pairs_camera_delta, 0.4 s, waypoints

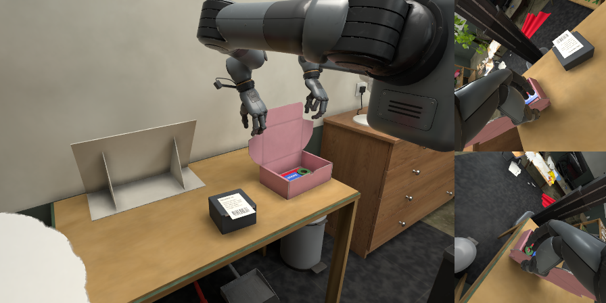R 351 -161 1170, -24 82 52, 51 56 -65, 32, tips 16 23 124, 26 71 125, 6 71 125, -13 41 66. L 84 -83 1010, 0 74 68, -59 -55 59, 32, tips 17 -22 124, 26 -71 124, 6 -71 125, -13 -41 66. Base. Camera 592, -3 -91 -41

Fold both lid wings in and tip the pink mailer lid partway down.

R: position x=-3 y=+18 z=+4 rotation rx=+0.0 ry=-0.5 rz=-0.3 grip=-7 thumb thumb_x=+1 thumb_y=+4 thumb_z=+0 index index_x=+0 index_y=-3 index_z=+0 middle middle_x=+0 middle_y=-3 middle_z=+0 ring ring_x=+0 ring_y=+0 ring_z=-1 | L: position x=+7 y=+18 z=+8 grip=-9 thumb thumb_x=+0 thumb_y=-4 thumb_z=+0 index index_x=+0 index_y=+3 index_z=+0 middle middle_x=+0 middle_y=+4 middle_z=+0 ring ring_x=+0 ring_y=+0 ring_z=-1 | base forward=+0 left=+0 turn_left=+0.0
